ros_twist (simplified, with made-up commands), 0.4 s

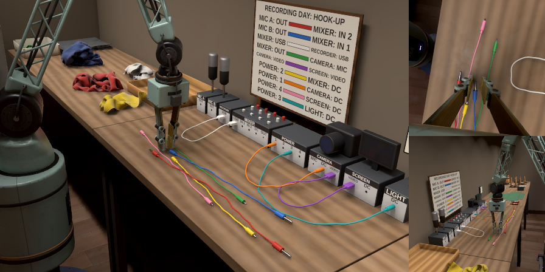R 496 3 28, -2 10 -99, 97 25 0, 24. Base. Camera 106 -1404 686, 33 86 -40, 94 -35 1

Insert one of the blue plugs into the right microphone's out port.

twist: {linear: {x: 0.008, y: -0.032, z: 0.000}, angular: {x: 0.01, y: 0.01, z: 0.04}}
gripper: {position: 0.024}
cmd_vel: {linear: {x: 0.000, y: 0.000}, angular: {z: 0.000}}
